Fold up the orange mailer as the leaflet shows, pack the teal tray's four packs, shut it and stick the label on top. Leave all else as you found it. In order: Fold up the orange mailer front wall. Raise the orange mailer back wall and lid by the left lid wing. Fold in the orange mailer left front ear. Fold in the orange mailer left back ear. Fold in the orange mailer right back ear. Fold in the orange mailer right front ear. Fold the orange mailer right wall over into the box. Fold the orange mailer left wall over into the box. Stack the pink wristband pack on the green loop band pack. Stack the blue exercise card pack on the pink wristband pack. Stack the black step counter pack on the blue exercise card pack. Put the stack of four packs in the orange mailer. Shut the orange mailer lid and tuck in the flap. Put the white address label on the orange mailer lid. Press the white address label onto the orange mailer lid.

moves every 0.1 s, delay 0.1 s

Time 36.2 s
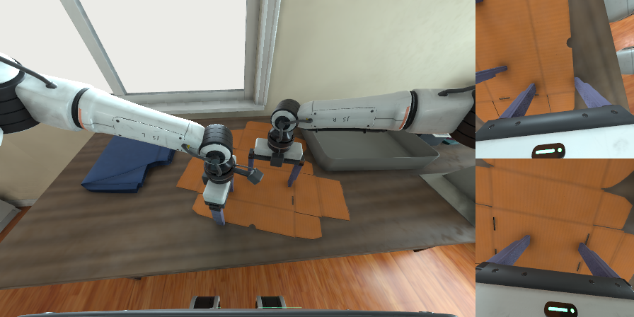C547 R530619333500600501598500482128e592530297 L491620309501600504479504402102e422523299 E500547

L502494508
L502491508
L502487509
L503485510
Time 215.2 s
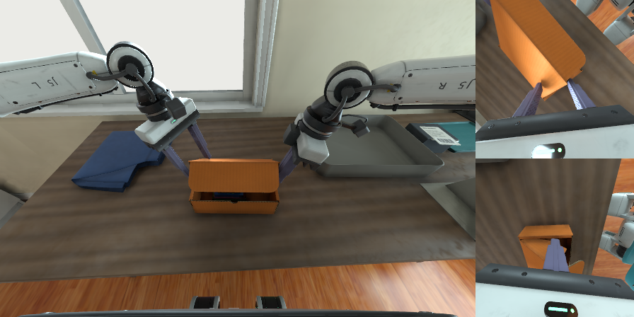C547 R529594315476597500482496402000e610513281 L473589322524597500447513416067e393527284 E500547

R519494498500499500540
R515478495500491502540
R505468491499483504540 L500501500
R494466493499487503540e499490496
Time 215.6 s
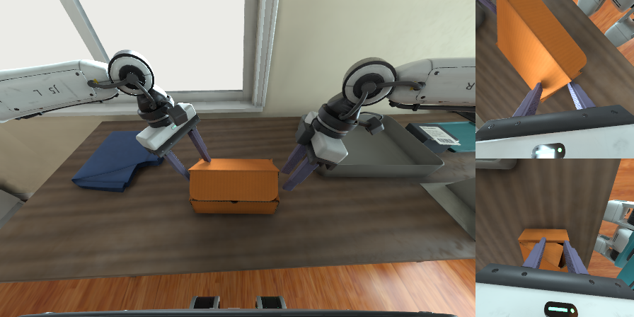C547 R534589313474596498491496400057e615514276 L473591321524597500448513415066e392528283 E500547

R484471498499496501531
R469483500
R458495501
R455501500500500500500
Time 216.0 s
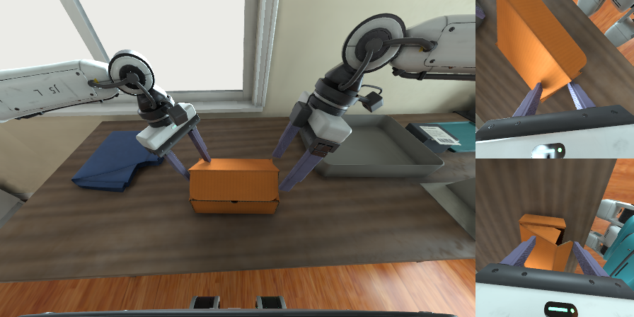C547 R525579312472596495499494400098e611509278 L473591321524597500448513415066e392528283 E500547

R458502500500500500497e467491519
R470502501
R482502501
R492501500501500501500
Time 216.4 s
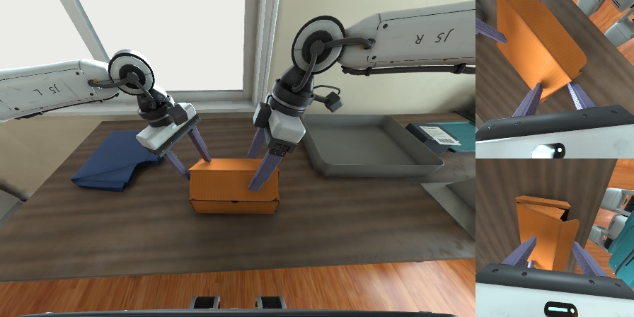C547 R509580312473596495499494400095e597506287 L473591321525597500448513415066e392528283 E500547

hold
hold
hold
hold
